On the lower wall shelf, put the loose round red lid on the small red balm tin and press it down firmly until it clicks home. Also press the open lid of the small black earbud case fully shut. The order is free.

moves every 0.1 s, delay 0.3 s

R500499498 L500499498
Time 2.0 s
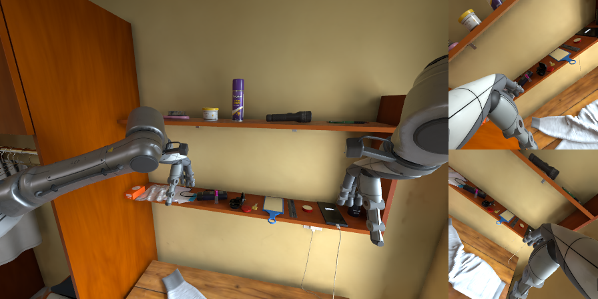C514 R568551335500600500525500597104t509490633i525612635m507613635r489613631e636513267 L469561380500600500475500403104t509510633i525388635m506387635r489387631e385546328

hold
Lr500511501
Lr499545493
Li501500500r499563468
Lr500553443
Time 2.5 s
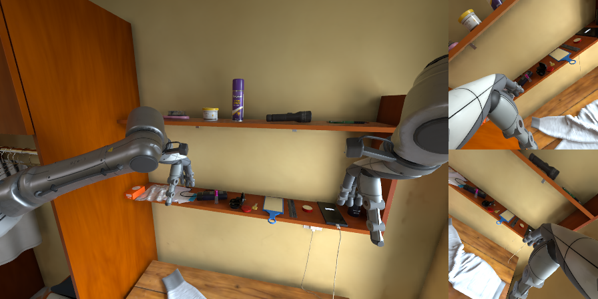C514 R568551335500600500525500597104t509490633i525612635m507613635r489613631e636513267 L469561380500600500475500403104t509510633i525388635m506387635r489389632e385546328

Lr500524450
hold
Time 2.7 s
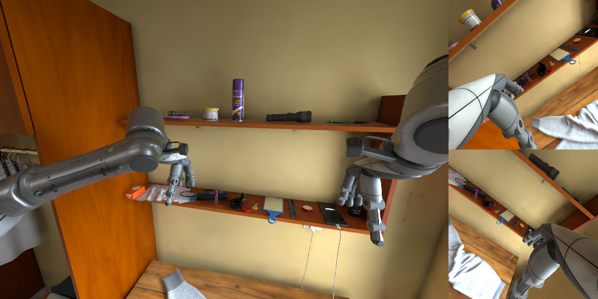C514 R568551335500600500525500597104t509490633i525612635m507613635r489613631e636513267 L469561380500600500475500403104t509510633i525388635m506387635r488419629e385546328

Lr501500492
Lt500498501i500501500r501500498
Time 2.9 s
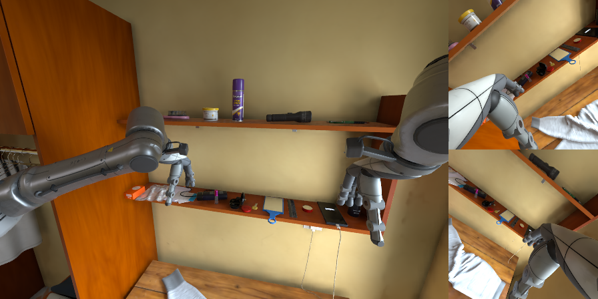C514 R568551335500600500525500597104t509490633i525612635m507613635r489613631e636513267 L469561380500600500475500403104t509510633i526388635m506387635r488456587e385546328

L506501504501500500500t501494501i500504501m500504500
L515505512t501491501i500507501m500507500
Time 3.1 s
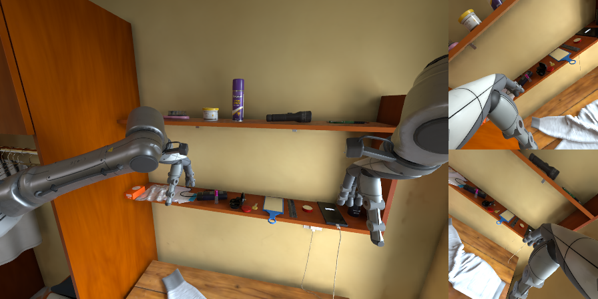C514 R568551335500600500525500597104t509490633i525612635m507613635r489613631e636513267 L469561380500600500475500403104t509510633i526388635m506387635r488457573e385546328

L525510521502499500500t502490500i500510500m500510500
L534513528503499499500t501493500i500511500m500511500
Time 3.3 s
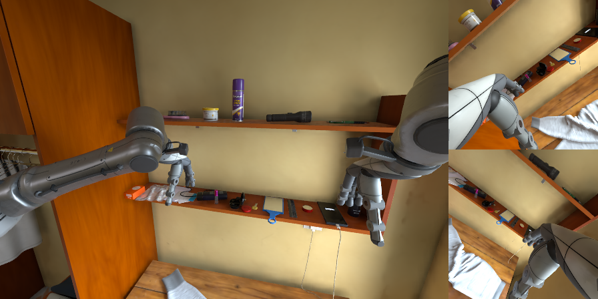C514 R568551335500600500525500597104t509490633i525612635m507613635r489613631e636513267 L469561381500600500475500403104t509509633i526389635m506388635r489457572e385546328

L539516533504499499500i500509499m500511500
L540517535504499499500t500498499i500509500m500511500
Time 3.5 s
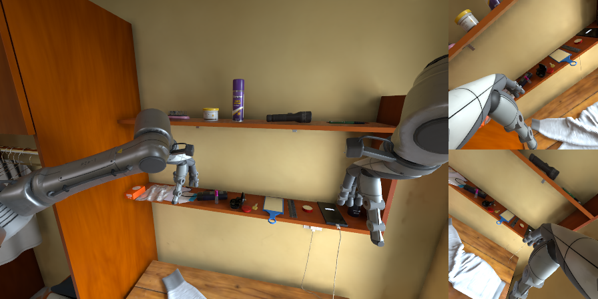C514 R568551335500600500525500597104t509490633i525612635m507613635r489613631e637513267 L473563384500600501475501403094t510504634i526394636m506393635r489457572e388547330

L540516534505499499500t501494500i500510500m500511500
L541516534505499499500t501491500i500511500m500511500
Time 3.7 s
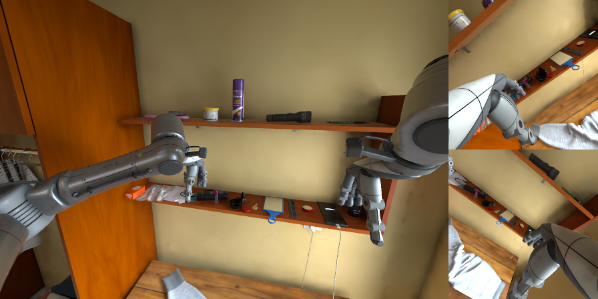C514 R568551335500600500525500597104t509490633i525612635m507613635r489613631e636513267 L481566391501600502476503403081t511498635i526401636m506400635r489457572e394550335

L540517534505499499500t502490500i500511500m500511500
L541517535505499499500t502490500i500511500m500510500e545510515
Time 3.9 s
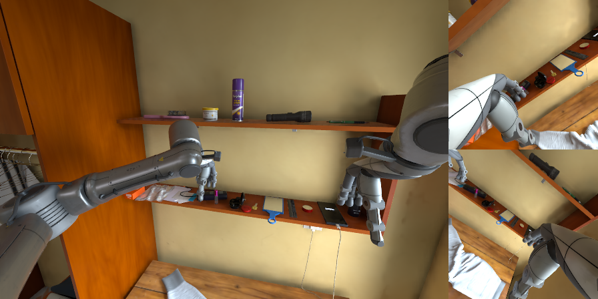C514 R567551335500600500525500597104t509490633i525612635m507613635r489613631e636513266 L491570401501600505477506403071t511496634i526409636m506409635r489457572e407555342

L540516535505499499500t502490500i500511500m500510500e546508513
L540516536505499499500t502490500i500511500m500511500e547508510
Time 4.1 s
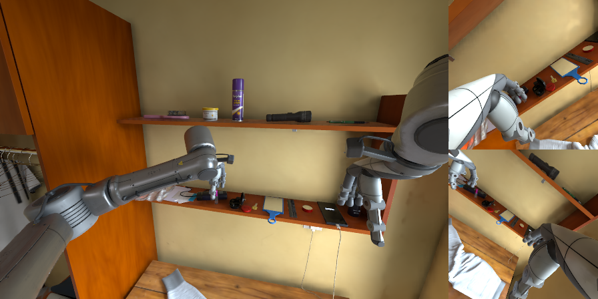C514 R567551334500600500525500597104t509490633i525612635m507613635r489613631e636513267 L500574408502600508478508403057t512490634i526416635m506416635r489457572e416557346

L540517535505499498500t502490500i500510500m500511500e548508508
L540517535505499498500t502490500i500510500m500511500
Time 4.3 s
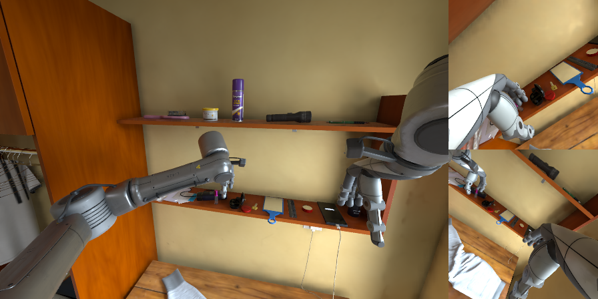C514 R567551334500600500525500597104t509490633i525612635m507613635r489613631e636514267 L506577414502600510478510403048t513485634i526421636m506421635r489457572e421558347

L536514531505499499500t502489500i500506500m500505500
L530512526505499499500t502489500i500505500m500505500
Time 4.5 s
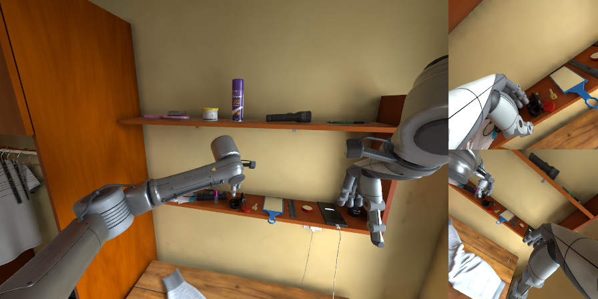C514 R567551334500600500525500597104t509490633i525612635m507613635r489613631e636513266 L515581422502599512479512403035t514479634i526428636m506428635r489457572e430559349

L522508519t500499500m500502500
L513505512503500499500t501490497i499508498m500508497r500500498
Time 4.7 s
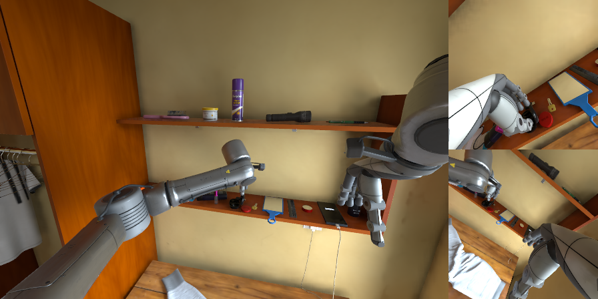C514 R567551334500600500525500597104t509490633i525612635m507613635r489613631e636513266 L523584430503599514480515403022t515473634i526434636m506434636r489457572e440560350

L505502506t500499500i500501500m501501500r500500499
L500500502t500497500i500499500r500500501
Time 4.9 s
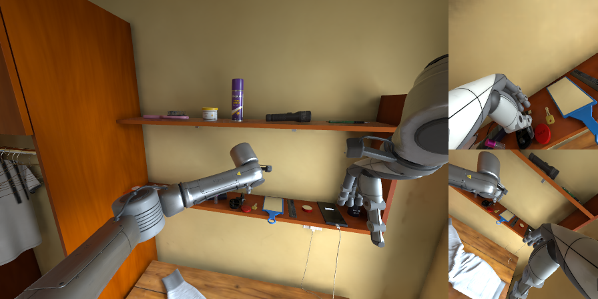C514 R567551334500600500525500597104t509490633i525612635m507613635r489613631e636513266 L529587435503599517480517403013t516466634i526436636m506436636r489457572e449561350

Lt500500501m500497501r500500501
Lt500492497i499504498m499504498r500500499
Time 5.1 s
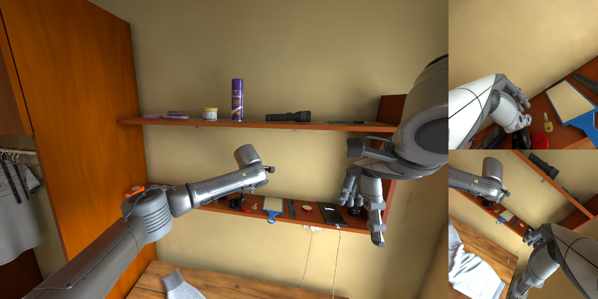C514 R567551334500600500525500597104t509490633i525612635m507613635r489613631e635513266 L532588437503598518480518404006t516463633i525441635m506440634r489457571e454561350

Lt502481493i498510496m499510495r500500497
Lt500501501i500498501m500498501r500500501
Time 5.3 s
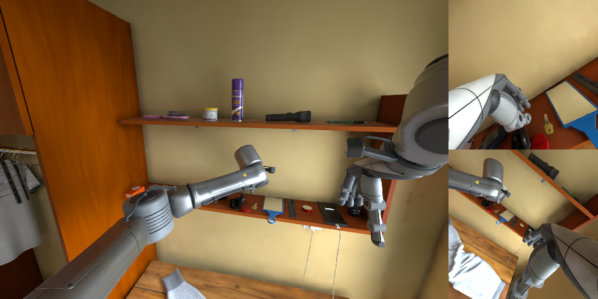C514 R567551334500600500525500597104t509490633i525612635m507613635r489613631e636513266 L532588438503598519480519404008t516463634i526438635m507438635r489457571e455562350

Lr500500501
L497498498r500500502
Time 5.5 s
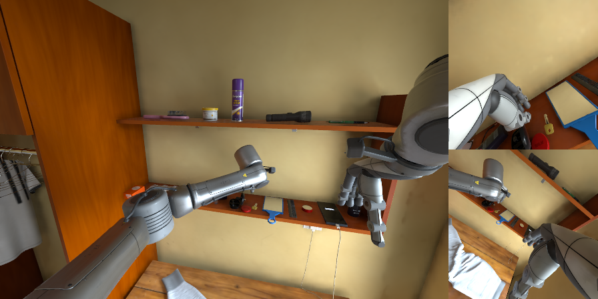C514 R567551334500600500525500597104t509490633i525612635m507613635r489613631e636513266 L533588438504598519480519404000t518455631i525443633m506443633r489457570e455562350

hold
L498499498
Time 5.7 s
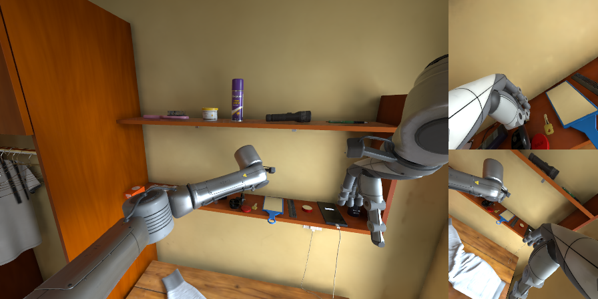C514 R567551334500600500525500597104t509490633i525612635m507613635r489613631e636513266 L532588438504598519480519404000t518456632i525440635m506441634r489457571e455562350

hold
hold
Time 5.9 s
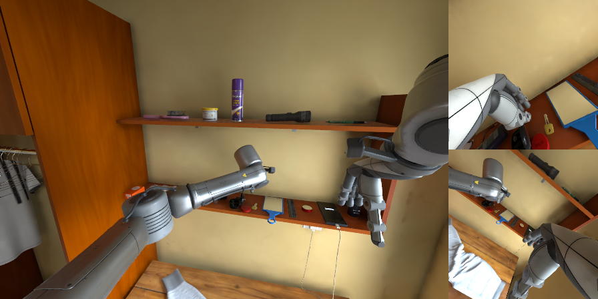C514 R567551334500600500525500597104t509490633i525612635m507613635r489613631e636513266 L532588438504598519480519404008t517461634i525437636m507437636r489457571e455562350

hold
hold
hold
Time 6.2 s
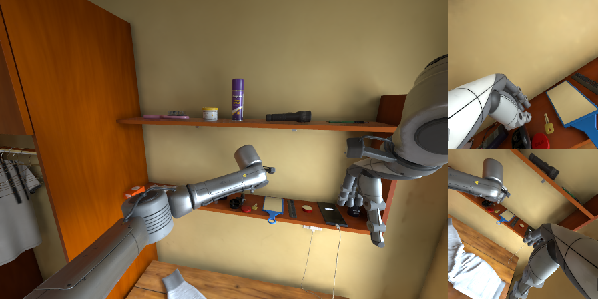C514 R567551334500600500525500597104t509490633i525612635m507613635r489613631e636513266 L532588438504598519480519404008t517462634i525437636m507437636r489457572e455562350

L499511498
L498522499
L492521500
L486510501
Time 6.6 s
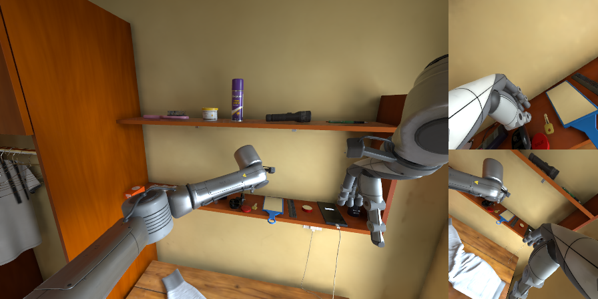C514 R567551334500600500525500597104t509490633i525612635m507613635r489613631e636513266 L532588438504598519480519404008t517462634i525437636m507437636r489457572e455562350

L482502500
L480497500
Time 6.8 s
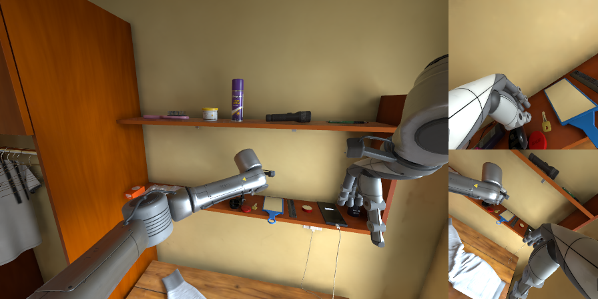C514 R567551334500600500525500597104t509490633i525612635m507613635r489613631e636513266 L532593438503598519480519404008t517462634i525437636m507437636r489457572e455565350

L480496500e488498501
L480499500e486498500
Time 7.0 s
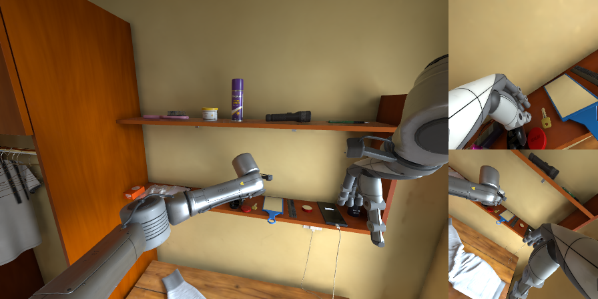C514 R567551334500600500525500597104t509490633i525612635m507613635r489613631e636513266 L529596438503598519480519404008t517462634i525437636m507437636r489457572e450567350

L481501501
L480502501
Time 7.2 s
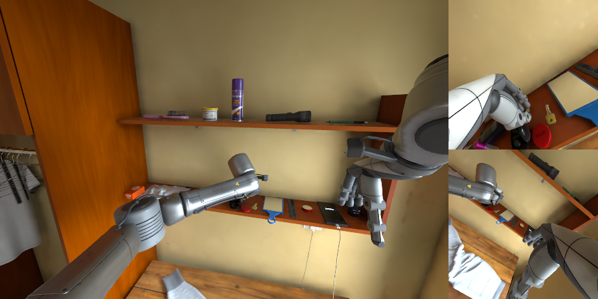C514 R567551334500600500525500597104t509490633i525612635m507613635r489613631e636513266 L525595439504598519480519404008t517462634i525437636m507437636r489457572e447567350

L481503501
L483505500
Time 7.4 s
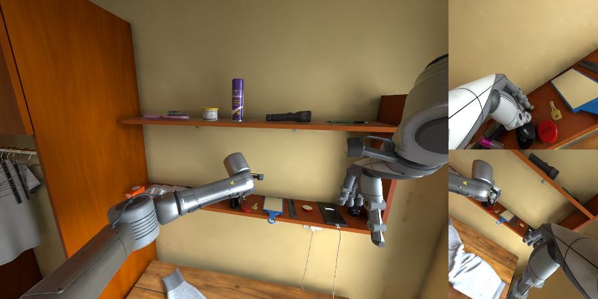C514 R567551334500600500525500597104t509490633i525612635m507613635r489613631e636513266 L521595439504598519480519404008t517462634i525437636m507437636r489457572e443566350

L489508499
L495509499
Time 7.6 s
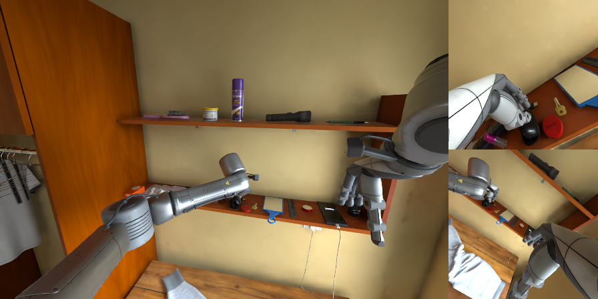C514 R567551334500600500525500597104t509490633i525612635m507613635r489613631e636513266 L518595440504598519480519404008t517462634i525437636m507437636r489457572e442567350

L499509499
L500509499
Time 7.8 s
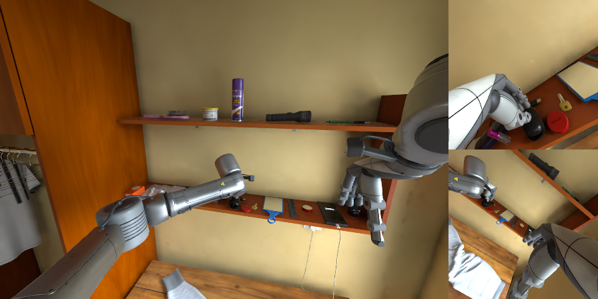C514 R567551334500600500525500597104t509490633i525612635m507613635r489613631e636513266 L515596440504598519480519404008t517462634i525437636m507437636r489457572e439568350

L499507498
hold
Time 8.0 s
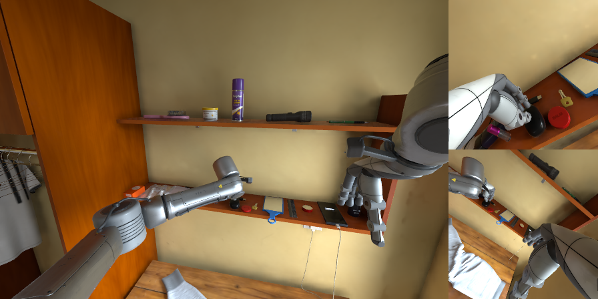C514 R567551334500600500525500597104t509490633i525612635m507613635r489613631e636513266 L514599440504598519480519404008t517462634i525437636m507437636r489457572e438569350

hold
hold
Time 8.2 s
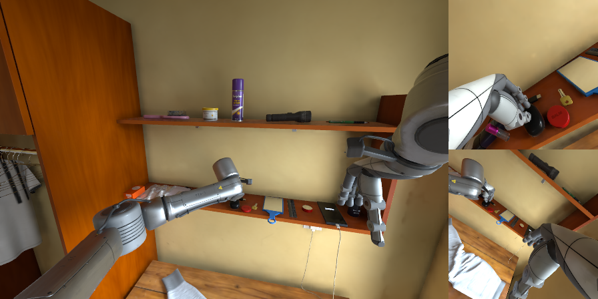C514 R567551334500600500525500597104t509490633i525612635m507613635r489613631e636513267 L514599440504598519480519404007t517461634i525437636m507437636r489457572e438570350

Lt499504502
Rr500491501
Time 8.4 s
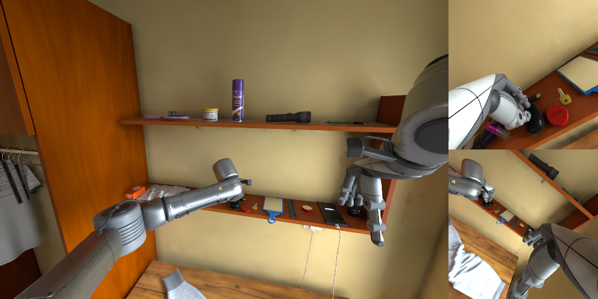C514 R567551335500600500525500597104t509490633i525612635m507613635r489613631e636513267 L514600440504598519480519404006t517459633i525437636m507437636r489457572e438570350

Rr499460495 Lt499505502
Ri501500500r500434467 Lt499505501
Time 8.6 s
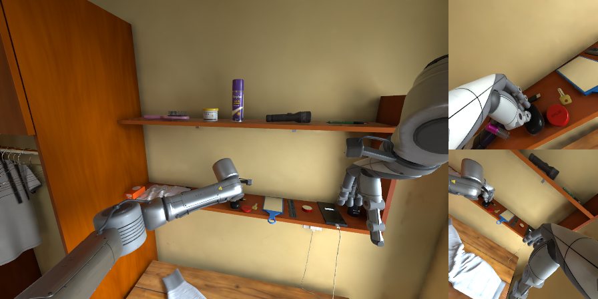C514 R568551335500600500525500597104t509490633i525612635m507613635r489613631e636513267 L514600441504598519480519404006t517459634i525437636m507437636r489457572e438570350

Rr500445446 Lt499506501
Rr502474452
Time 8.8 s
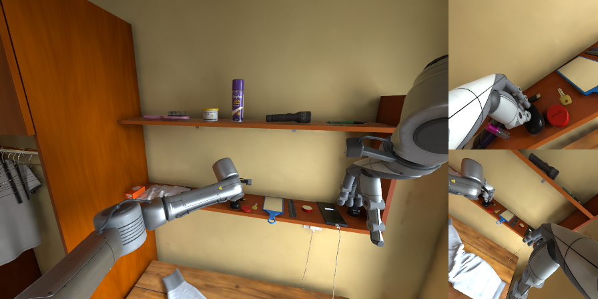C514 R568551335500600500525500597104t509490633i525612635m507613635r489607632e636513267 L514599441504598519480519404006t517459634i525437636m507437636r489457572e438570350

Rr501496473 Lt499506501
hold
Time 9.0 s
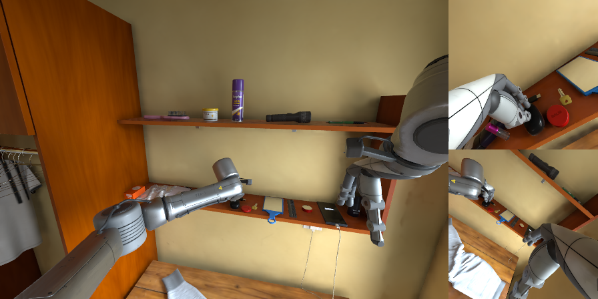C514 R568551335500600500525500597104t509490633i525612635m507613635r487555612e636513267 L514599441504598519480519404006t517460634i525437636m507437636r489457572e438570350

Rr500500495 Lt499507502
R497502505t501505501i500496501m500497500 L499498499
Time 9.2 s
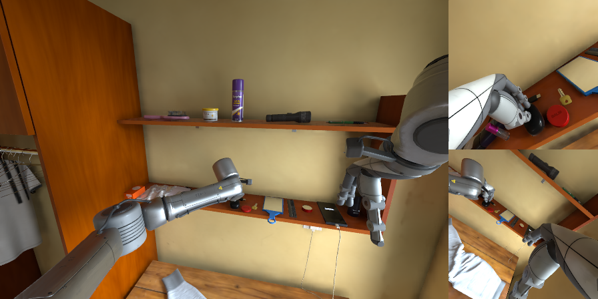C514 R568551335500600500525500597104t509490633i526612635m507613635r489543578e636513267 L514599441504598519480519404006t517460634i525437636m507437636r489457572e438570350

R493506515t501509501i500493501m500493500 L499485497
R487511527501499500500t502511500i500490500m500490500 L494476488t499506501
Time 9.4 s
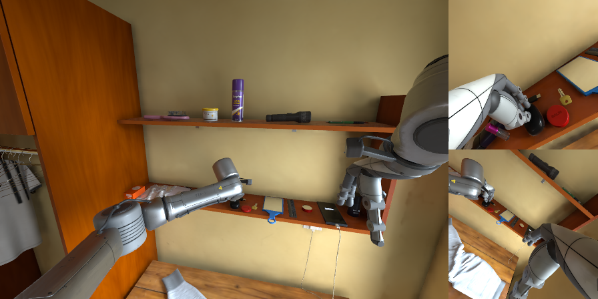C514 R568551335500600500525500597104t509490633i526612635m507613635r489543573e636513267 L514599441504598519480519404007t517460634i525437636m507437636r489457572e438570350

R482514535t502510500i500490500m500489500 L485475472t500498499e474489498
R478517540t502509500i500491499m500489500 L475481460t501496499
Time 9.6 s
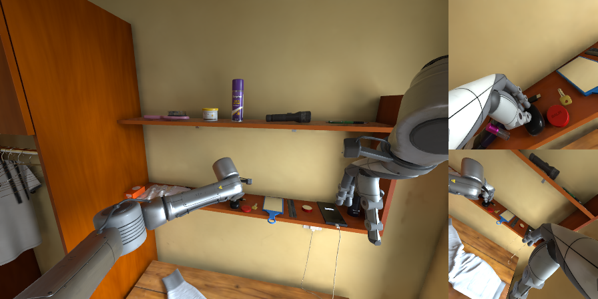C514 R566552337500600500525500597097t509495634i526608636m507609635r489543571e635514269 L513597440504598519480519404012t516465636i525437636m507437636r489457572e438569350

R476519543501499499500t502510500i500491500m500489500 L466486456t501496499
R476519545t501505500i500496500m500495500 L459490460497499500500t500500499i500497500m500497500
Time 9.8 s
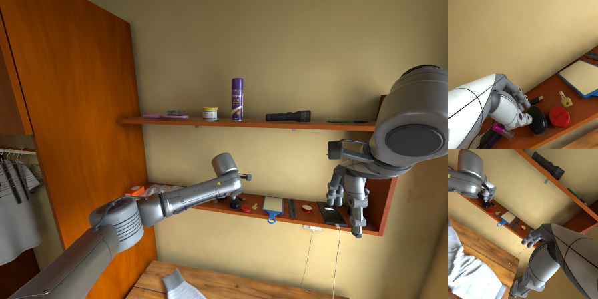C514 R564555342500600500524500597086t510501634i526602636m506604635r489543571e633514272 L512593437504598519480519404013t516467636i525437636m507437636r489457572e435567349

R477520547502499500500t501504500i500496500m500495500 L454492466495498501500t499505500i500494500m500494500
R478521548t500503500i500498500m500498500 L452493470494499501500t499509500i500491500m500491500
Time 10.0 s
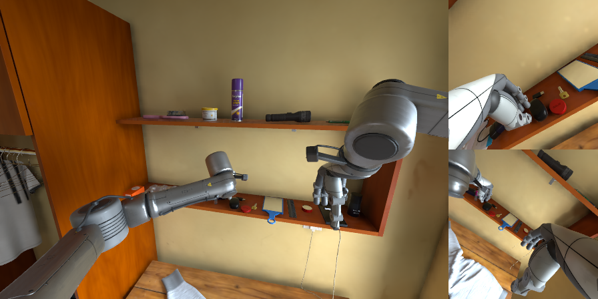C514 R560559352500600500524500597074t511506634i526596635m506597635r489543571e629516279 L507590428504598520481520404010t516464635i525437636m507437636r489457572e427566348

R480521547502499500500t501517499i499491500m500491499r500500498 L451493472495499501500t498511500i500489500m500489500e456488481
R479520546503499500500t500501500i500498500m500498500r501500500 L452492473495499501500t498511500i500489500m500489500
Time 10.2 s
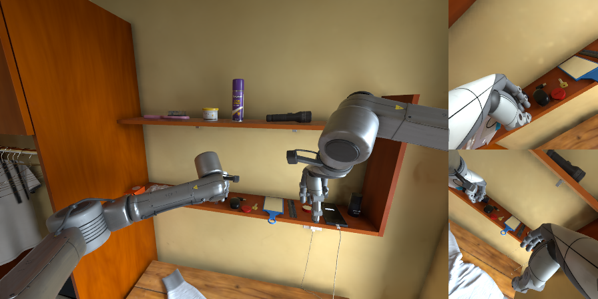C514 R555563362501600500523500597067t512510634i526593636m506593635r489543571e624519287 L498588420504598518482519404011t516463634i525436636m507435636r489457572e417567346

R479519545503499500500t500507500i500495500m500495500r500501500 L455492474495499501500t498511500i500489500m500489500
R479519545t499493500i500502499m500502500r500500501 L463494478496499501500t498511500i500489500m500489500
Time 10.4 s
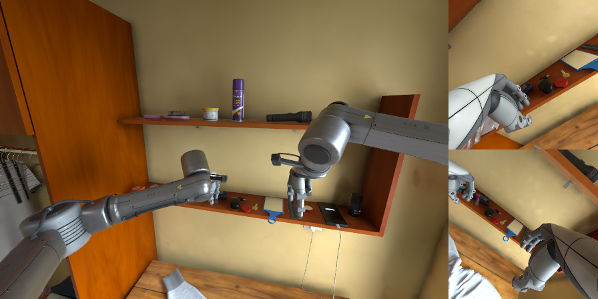C514 R550568374501600500522500598058t513515634i525590636m506589635r489543571e615523297 L485587413503599515482515403027t515471634i525428636m507428636r489457572e402564339

R480521546502499500500i500501500 L473495484497499501500t498511500i500489500m500489500
R480521547 L485497490t498511500i500489500m500489500
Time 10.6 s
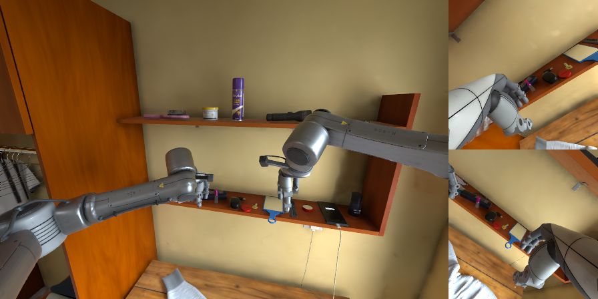C514 R545572384501600501521498598054t513517634i525588636m506587635r490543571e608526303 L476585408502599512483512402041t514478635i525421636m507420636r489457572e394561334

R480521547503499500500 L495498495t498511499i500489499m500489499
R480520547503499500500 Lt498511499i500489499m500489499
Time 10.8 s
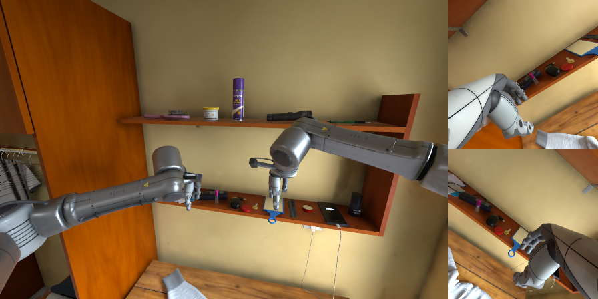C514 R542575392501600502521498598054t513517634i525587635m506587635r489544571e605528307 L471584405502599510484511402051t513483635i525415636m507415636r489457572e391560332

R480519546503499500500 Lt498511500i500489500m500489500
R480518543503499500500 Lt498511500i500490500m500489500
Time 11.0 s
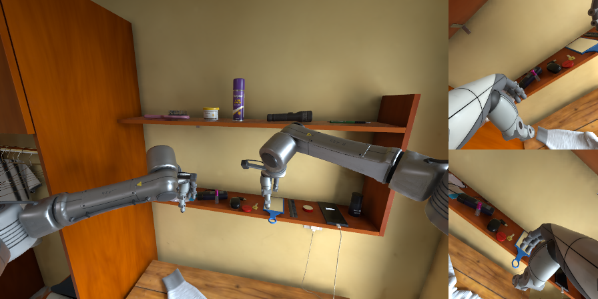C514 R537580402501600502520498598059t513513634i525589636m506589635r489543571e596531312 L468584403502600510484510402065t512490635i525408636m507408636r489457572e388559330

R481517540503499500500 Lt498510499i500491500m500490500
R487519529 Lt499508499i500492499m500492500
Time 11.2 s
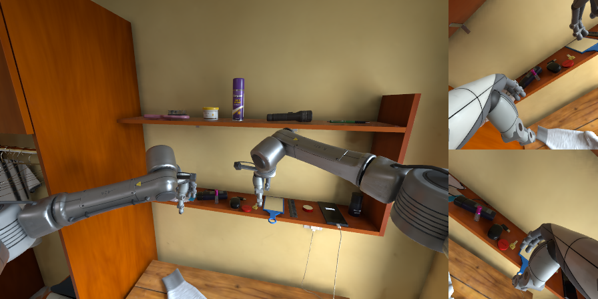C514 R533584412501600502519497598059t512513634i525589636m506589635r489543571e586535316 L468584403502600509484509402079t511497634i525401635m507401635r489457572e387559329

R494522514
R500517503 Li500498500
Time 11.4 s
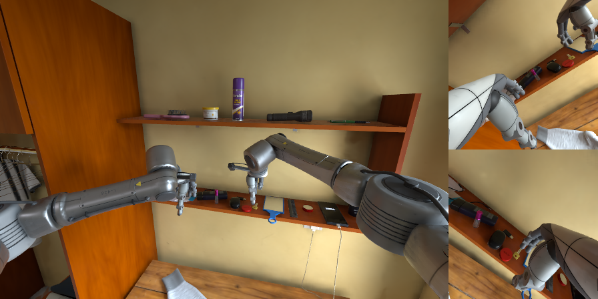C514 R528588422501600503518497598059t512513634i525589636m506589635r489543571e573539319 L468584403501600509484509402094t510504634i525394635m507394635r489457572e387559329

R503508498 L503498498
hold
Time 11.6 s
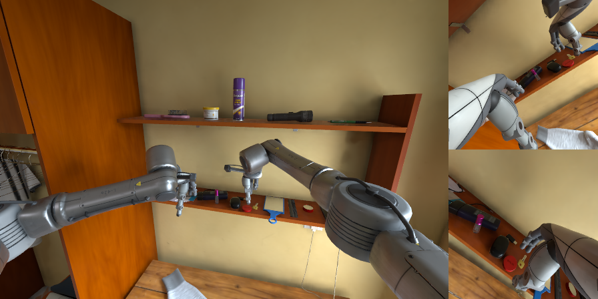C515 R526592428501600504518496598059t512513634i525589636m506589635r489543571e561544321 L468584403502600509484509402104t509509633i526389635m507389635r489457572e388559329

hold
hold
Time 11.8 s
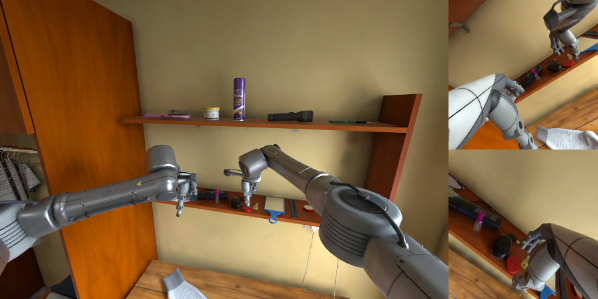C514 R526596429501600505518495598059t512513634i525589636m506589635r489543571e559546321 L468584403502600509484509402104t509511633i526387635m507388635r489457572e388559330

hold
hold
